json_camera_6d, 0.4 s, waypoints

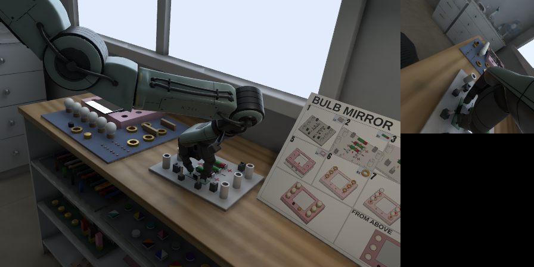R -9 96 875, 1 82 58, -78 -35 51, 14, tips 19 32 148, 21 77 150, 8 53 82, -14 50 74. Base. Camera 498, 9 -90 -43
{"arm": {"position": [-0.009, 0.096, 0.875], "rotation": [-0.623, 0.456, -0.636, -0.782, -0.353, 0.514], "gripper": 0.014, "thumb": [0.019, 0.032, 0.148], "index": [0.021, 0.077, 0.150], "middle": [0.008, 0.053, 0.082], "ring": [-0.014, 0.050, 0.074]}, "base": [0.000, 0.000, 0.000]}

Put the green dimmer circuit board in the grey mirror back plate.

{"arm": {"position": [-0.008, 0.097, 0.874], "rotation": [-0.623, 0.456, -0.636, -0.782, -0.353, 0.514], "gripper": 0.015, "thumb": [0.020, 0.033, 0.148], "index": [0.020, 0.077, 0.149], "middle": [0.008, 0.052, 0.089], "ring": [-0.014, 0.049, 0.079]}, "base": [0.000, 0.000, -0.001]}
